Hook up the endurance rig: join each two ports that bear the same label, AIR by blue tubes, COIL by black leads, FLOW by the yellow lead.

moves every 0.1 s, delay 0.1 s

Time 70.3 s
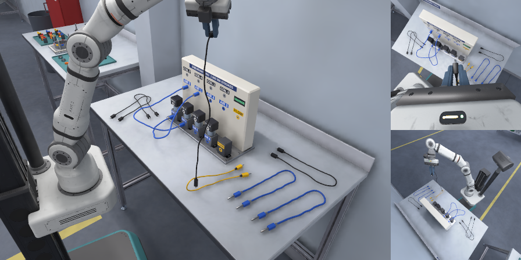C536 R513571461515587547595500470013e428573442

hold
R500499500
hold
hold
hold
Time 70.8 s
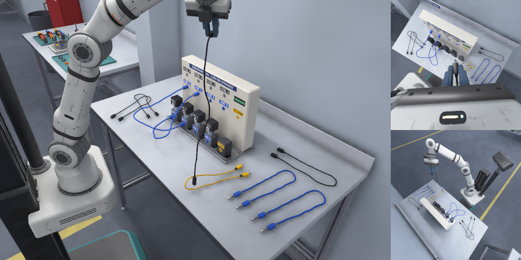C536 R513571461515587547595500470013e428573442

hold
hold
hold
hold
hold
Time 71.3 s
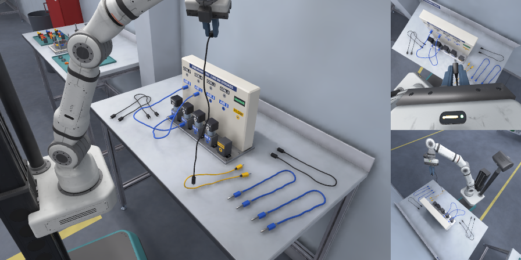C536 R513571461515587547595500470013e428573442

hold
hold
hold
hold
hold
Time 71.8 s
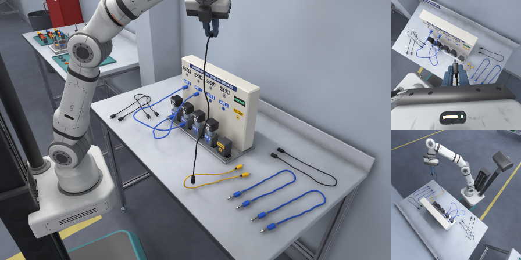C536 R513571461515587547595500470013e428573442

R500511500500501499500
R500524501
R495537504500502500500
R490546507500503500500
R477545511500504500500
